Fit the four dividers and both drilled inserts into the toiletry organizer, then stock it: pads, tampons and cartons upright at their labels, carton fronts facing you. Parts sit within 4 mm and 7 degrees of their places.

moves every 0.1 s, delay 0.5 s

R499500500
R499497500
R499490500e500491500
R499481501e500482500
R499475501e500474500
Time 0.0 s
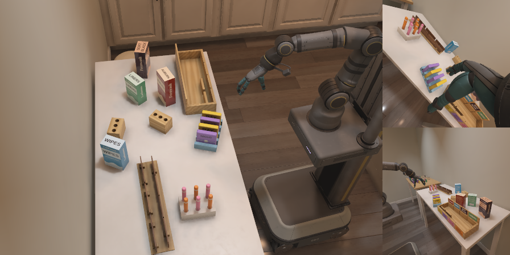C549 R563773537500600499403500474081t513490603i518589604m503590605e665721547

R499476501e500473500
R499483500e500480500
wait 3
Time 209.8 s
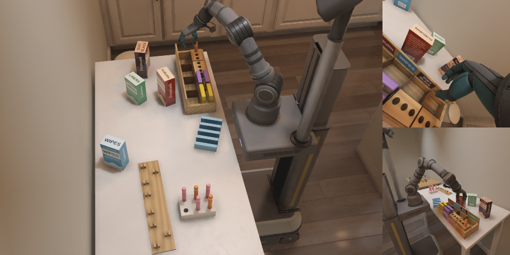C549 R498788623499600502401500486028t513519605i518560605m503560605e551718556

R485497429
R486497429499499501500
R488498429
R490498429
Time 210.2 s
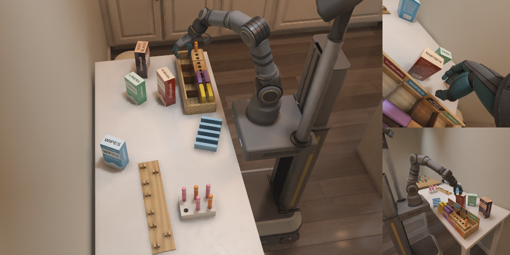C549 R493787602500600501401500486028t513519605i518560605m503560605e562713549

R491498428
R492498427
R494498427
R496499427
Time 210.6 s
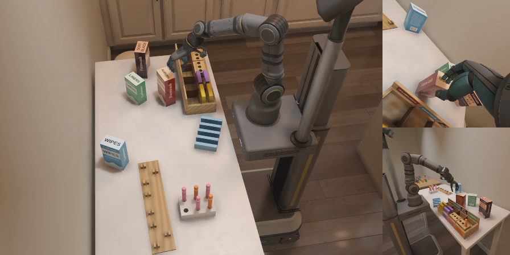C549 R488786576500600501401500485028t513519605i518560605m503560605e579710549

R498499428
R500499428
R501500428
R503500427
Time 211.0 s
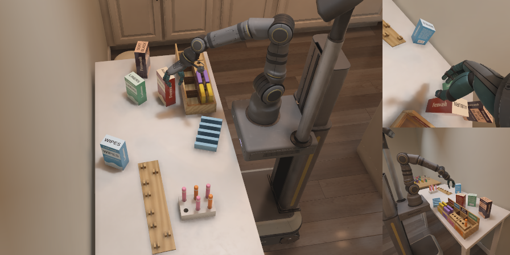C549 R485786553499600501401500485028t513519605i518560605m503560605e583710548

R504500427498500500500
R505500427
R506501428
R508502428
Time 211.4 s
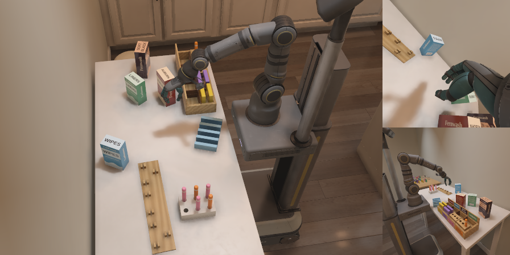C549 R485785529500600502401500485028t513519605i518560605m503560605e582710545

R509503428
R510503429
R511505429
R511506429499499500500
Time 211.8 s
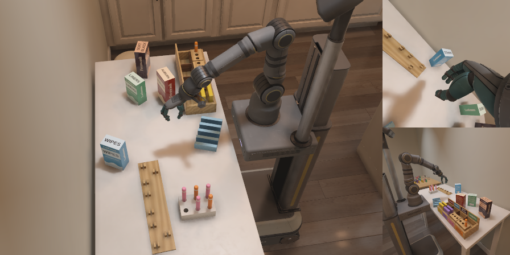C549 R486785505500600501401500485028t513519605i518560605m503560605e578710541

R512509430
R512512433
R512516437
R510520447
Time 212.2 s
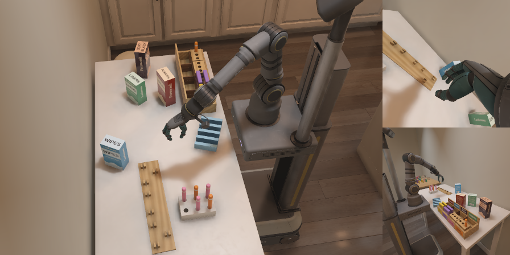C549 R489786482500600501401500485028t513519605i518560605m503560605e569711535

R508523458
R505523473
R503520485
R501513494
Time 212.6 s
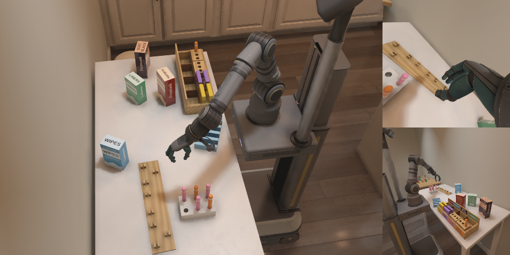C549 R493789459500600501401500484028t513519605i518560605m503560605e559716525

R500506499
hold
R499500502
hold
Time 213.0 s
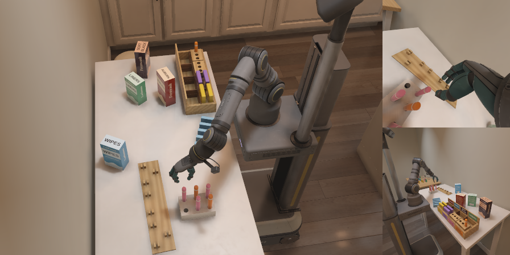C549 R496797445500600501401500484028t513519605i518560605m503560605e554721517

hold
hold
hold
R500500502
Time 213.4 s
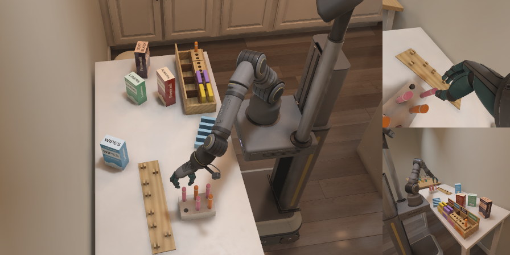C549 R496799444499600500401499484028t513519605i518560605m503560605e554722516

hold
hold
R499499502
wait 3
R500509502
R500518503
R500524504
R500523502499501499500
R500519502
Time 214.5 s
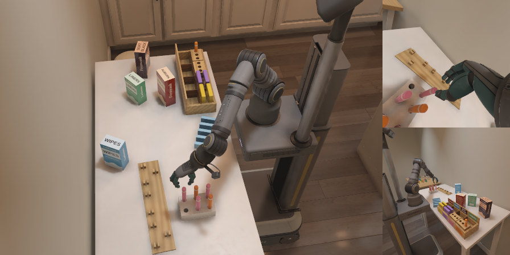C549 R496799445499600500401499484028t513519605i518560605m503560605e554721516

R500516501
R500512501500500500500
R500508501
hold
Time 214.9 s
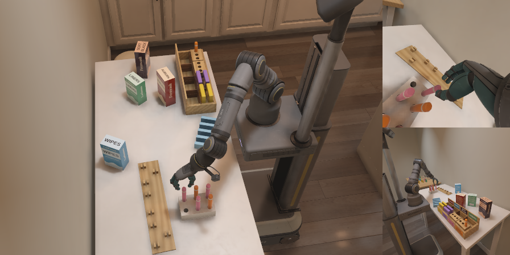C549 R496806445499600500401499484028t513519605i518560605m503560605e553723515

hold
hold
hold
Rt500506500i500496500m500495500
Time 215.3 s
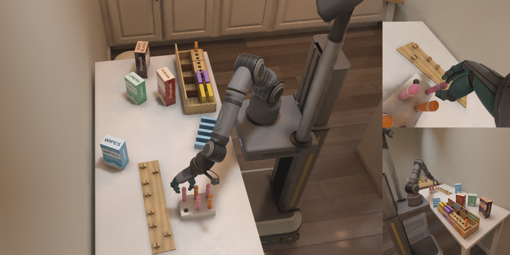C549 R496810445500600500401500485028t513519605i518560605m503560605e552724513

hold
Rt500506500i500496500m500495500
Rt500505500i500496500m500495500
Rt500505500i500496500m500495500
Rt500505500i500495500m500495500
Rt500505500i500495500m500494500
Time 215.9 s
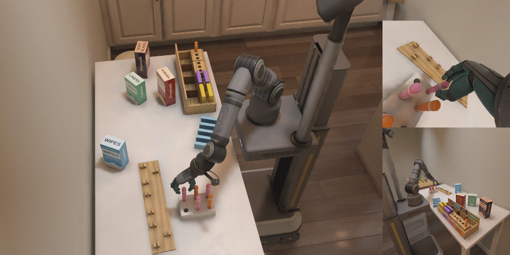C549 R496811445500600500401500485024t513521605i518558605m503558605e552724513

Rt500500499i500495500m500499500
Rt500504499i500499500m500498499
Rt501509497i499498498m500498498
Rt501511497i499497498m500497498
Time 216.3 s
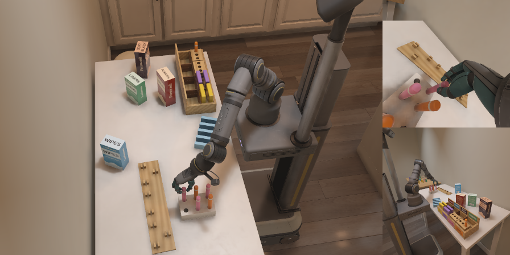C549 R496811445500600500401500485013t513527605i518553605m503552606e552724513

Rt500508498
hold
hold
R499487501
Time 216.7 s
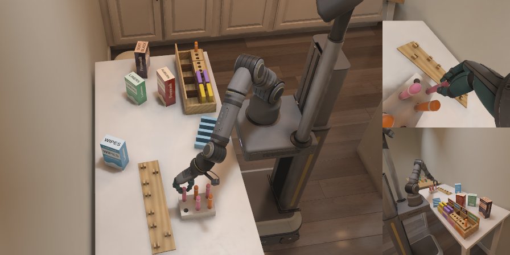C549 R496811445500600500401500485011t513527605i518550606m503550606e552724513

R499474501
R499461501
R500457502
R499459508
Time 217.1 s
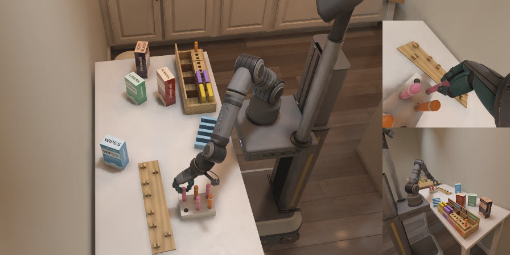C549 R496811445500600500401500485009t513529605i518551605m503550605e552724513

R497462516
R493466532
R491469546
R488474559
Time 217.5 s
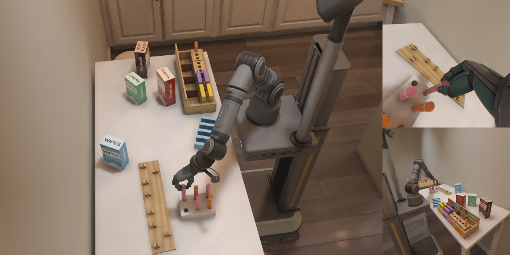C549 R496803445500600500401500485009t513529605i518551605m503550605e554721516

R488479566t500508498
R487484569t500509497i500495499
R488488571t500510497m501496499
R488490571
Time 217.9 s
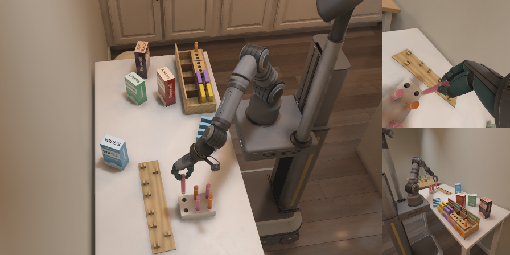C549 R495791451500600500401500485009t513529605i518551605m503550605e559716524

R489492571i500494498
R490493572501501501500m500495498
R491494572
R493495572
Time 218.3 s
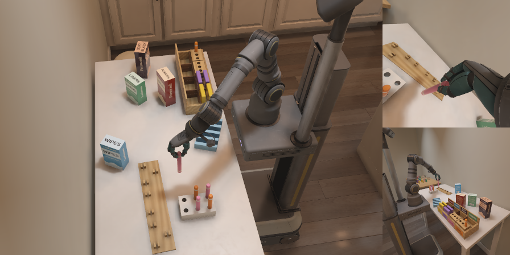C549 R491784472500600500401500485009t513529605i518551605m503551605e569711535

R494496572
R496496573
R498496573
R500497572
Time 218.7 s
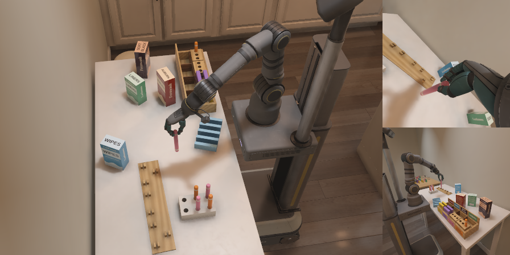C549 R488781495500600500401499485009t513529605i518551605m503551606e579710541

R502497572
R504498572
R506498572
R508497572
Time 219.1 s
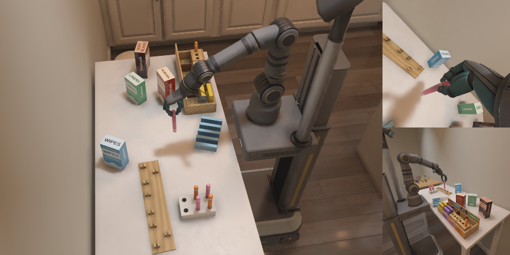C549 R486780518499600500401499485009t513529605i518550605m503551606e585710545

R510497572501500499500
R512498571
R513499571
R515499570
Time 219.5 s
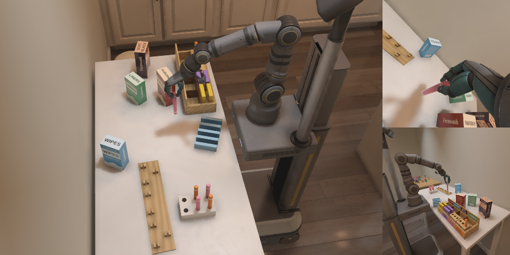C549 R487779539499600499401499485009t513529605i518550605m503551606e588710548

R517499570
R519500569
R520502569
R521503568
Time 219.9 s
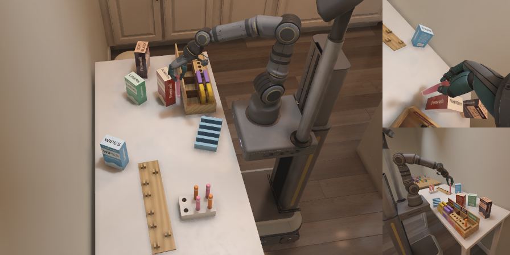C549 R491778565499600499401499485009t513529605i518550605m503551606e588711551

R522503568
R522504568
R522506567
R522512565
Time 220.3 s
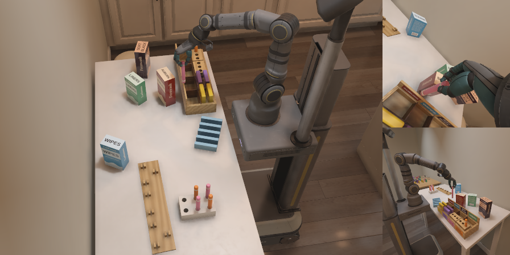C549 R496778588499600499401499485009t513529605i518550605m503551606e582710551

R522516561500501500500
R520521551
R516524540
R510524525
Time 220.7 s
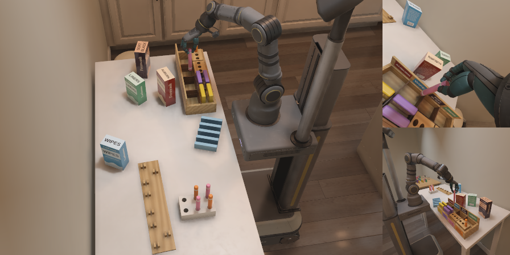C549 R503779610499600500401499485009t513529605i518550605m503551606e560713550

R505521514
R502513505
Rt500506498i499497499m501496498
hold
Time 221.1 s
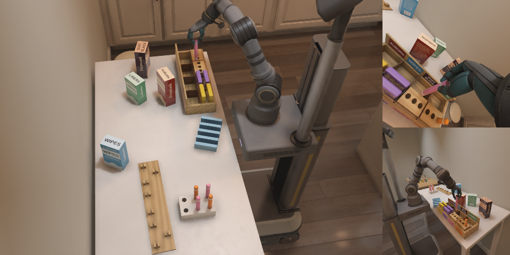C549 R510784629499600500401499485009t513529605i518550605m503551606e548721562

R499500500
Re496502499
hold
hold
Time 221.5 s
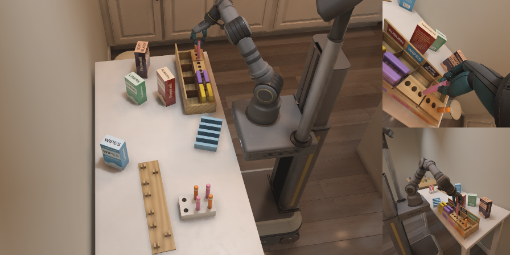C549 R512790634499600500401499486009t513529605i518550605m503551606e546724566

hold
Rt501508498
hold
Ri500496499
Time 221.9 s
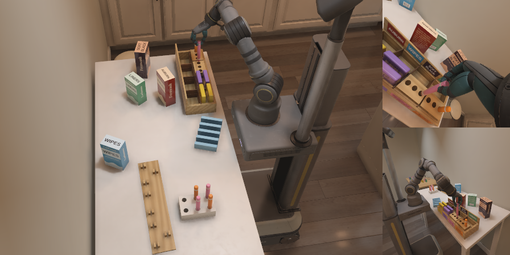C549 R512791634499600500401499486009t513528605i518551605m504550605e545724566

R500500499
R500500498
hold
hold
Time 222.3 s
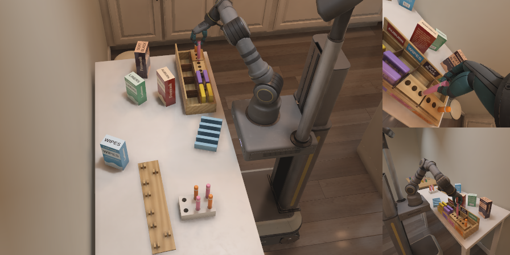C549 R512791634499600500401499486009t513529605i518551605m504550605e545724565

hold
hold
R500501500
R500502500499500500500
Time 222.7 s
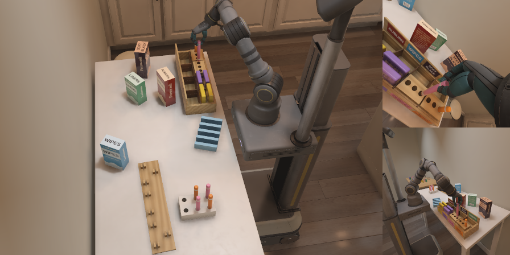C549 R512791634499600500401499486009t513529605i518551605m504550605e545724565

R500504500
R499505500498499501500
R499506500
R499506500
R500507499500500500500
R500507499
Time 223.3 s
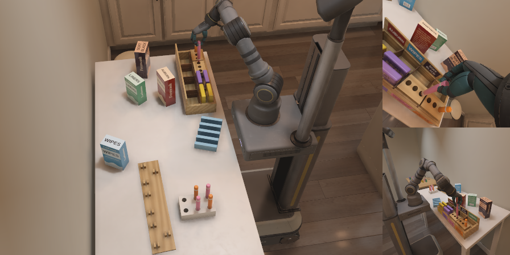C549 R513791634499600500401499486009t513529605i518551605m504550605e545724566

R500507500
R499507500
R499507500
R500508499
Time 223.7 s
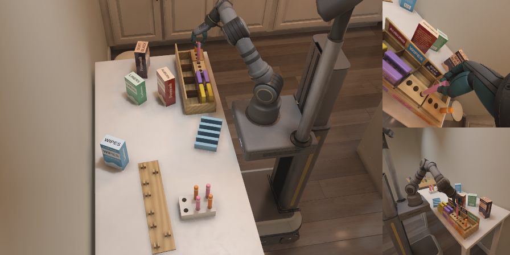C549 R512793634498600498401498485009t513529605i518551605m504550605e545725567

R500508500
R500508500
R499507500
R499507500
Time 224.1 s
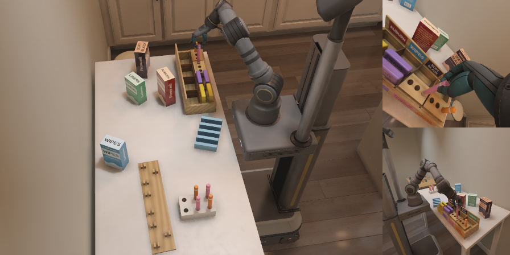C549 R512796634498600498401498485009t513529605i518551605m504550605e544726567

R499507500
R500507500
R500507499
R500507499
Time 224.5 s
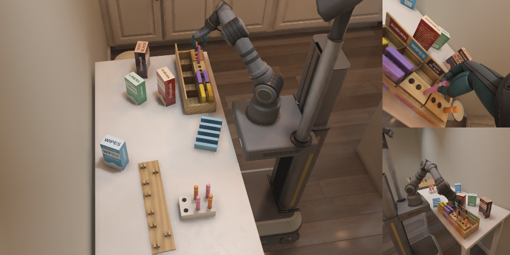C549 R513798634498600498401498485009t513529605i518551605m504550605e544726568

R499508499
R499508500
R499508500
R500507500
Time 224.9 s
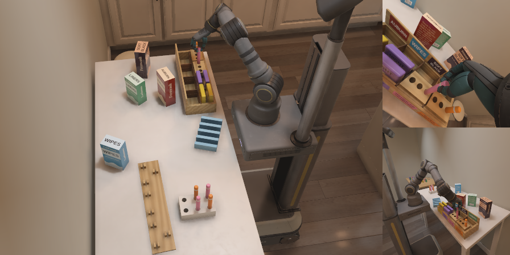C549 R513801634498600498401498485009t513529605i518551605m504550605e543727568

R500507500
R500507500
R500507500
R500507500
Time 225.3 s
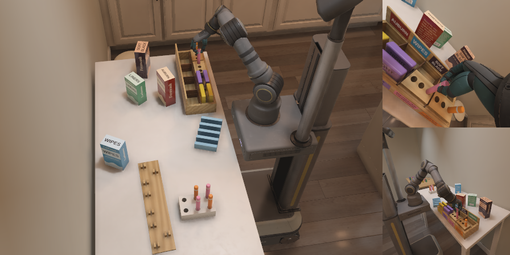C549 R512803633498600498401498485009t513529605i518551605m504550605e543728569

R499507499
R499508499
R499508499
R500508500
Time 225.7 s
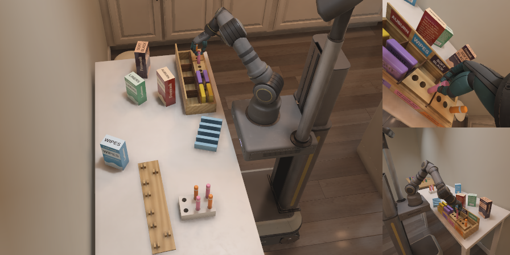C549 R513806634498600498401498485009t513529605i518551605m504550605e542729570

hold
R500503500
hold
Rt500509497i499495498m500497499
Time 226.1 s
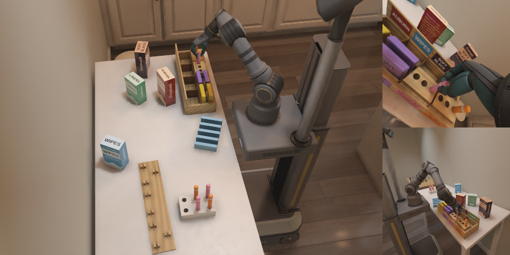C549 R512808633498600498401498485009t513529605i518551605m504550605e542729570

R499500500t500510497
hold
hold
Rm500496498
hold
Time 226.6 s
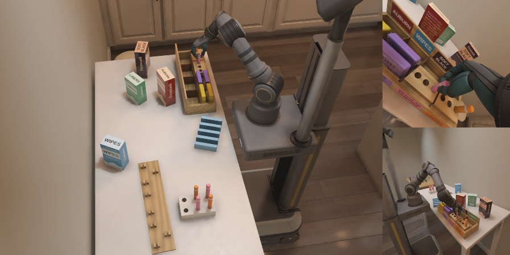C549 R513810633498600498401498485009t513529605i518550605m504550605e541730571

hold
Rt500506498i500497499m500498499
Rt500501500i500499500m500499500
Rt500499500i500501500m500501500
Rt500499500i500502500m500502500
Rt500498500i500502500m500502500
Rt500498500i500503500m500503500
Rt500493500i500506500m500506500
Ri500505500
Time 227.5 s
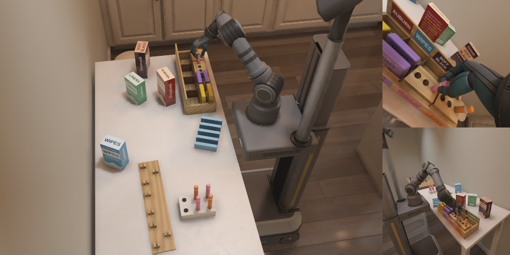C549 R512810633498600498401498485011t513528605i518552605m503551605e541730571

Ri500503500
hold
hold
hold
hold
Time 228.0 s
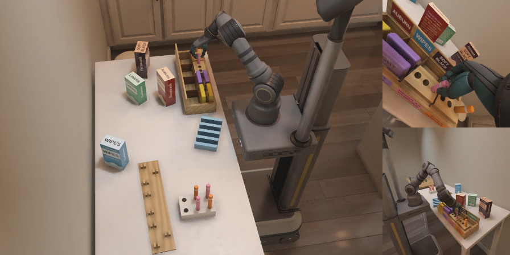C549 R512810634498600498401498485022t513522605i518557605m503557605e541730571

R500497500
R500488500t500499500i500502500m500501500
R500476499
R499470498
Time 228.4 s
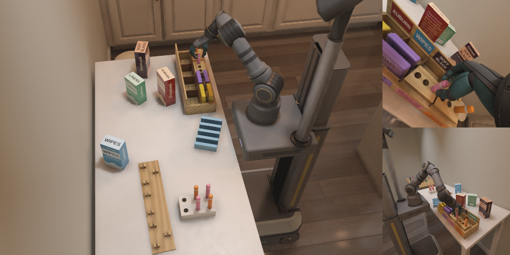C549 R512810634498600498401498485025t513520605i518558605m503558605e541730571

R497469493t500499500
R493472483
R489475470
R485479454
R481483442e529472457
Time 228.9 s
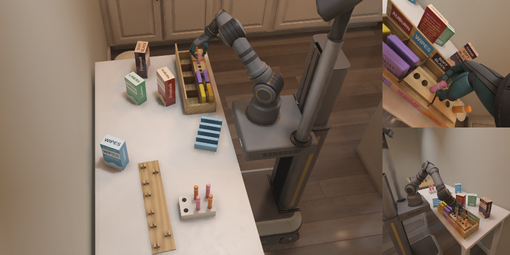C549 R513806634498600499401498485027t512520605i518559605m503559605e543728569

R479487435e539472458
R479490432e549475465
R480493431
R480495431
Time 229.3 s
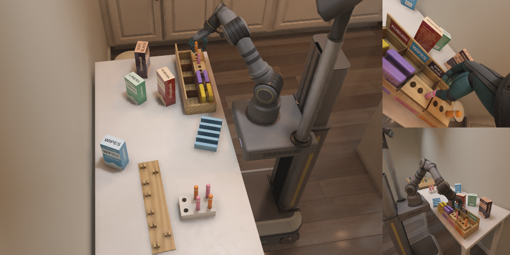C549 R510796628498600499401498485028t512519605i518560605m503559605e548721561

R481497430
R481497430500499500500
R482496430
R484496430
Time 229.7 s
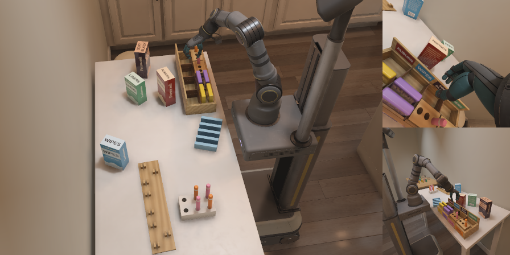C549 R504792607498600499401498486028t512519605i518560605m503559605e562712549

R486497430
R488498429
R490499429
R492499429
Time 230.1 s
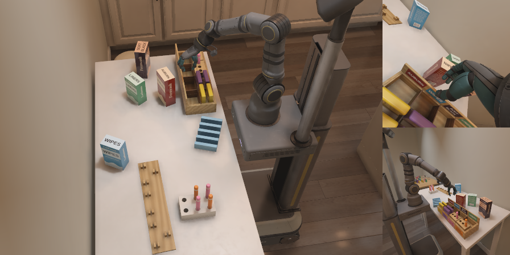C549 R498791584499600498401499485028t512519605i518560605m503559605e583710552

R494500428
R496500428
R499500428
R501500428
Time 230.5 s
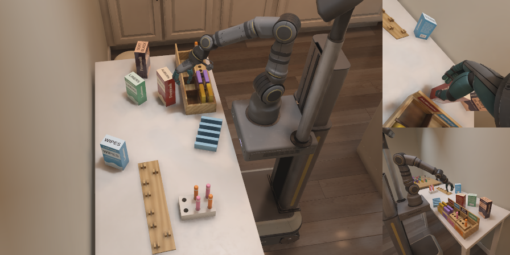C549 R494791561499600499401499485028t512519605i518560605m503559605e589711551

R503500427
R504500427
R506500427
R508501428
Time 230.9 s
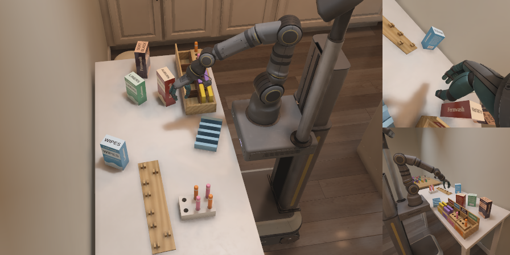C549 R492791538499600500401499485028t512519605i518560605m503559605e589710546

R510501428499499500500
R511502428
R513502429
R514503429
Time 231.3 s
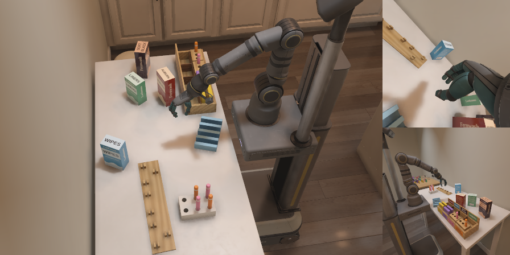C549 R493791515499600500401499485028t512519605i518560605m503559605e586710541

R514503430499500500500
R515505431
R515506433
R515508436
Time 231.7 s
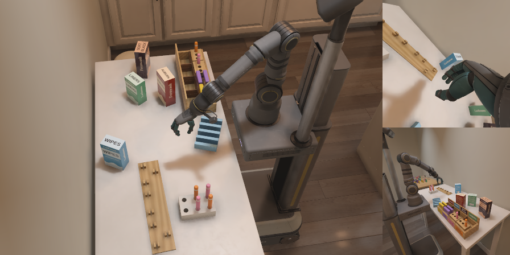C549 R497791491499600500401499485028t512519605i518560605m503559605e579710538

R514511445
R511513455
R508515469
R505514481
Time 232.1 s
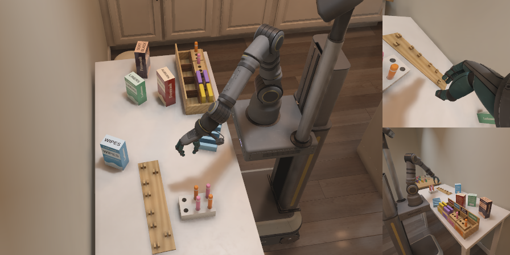C549 R502792468500600500401500485028t512519605i518560605m503559605e563713535

R503511491
hold
hold
hold
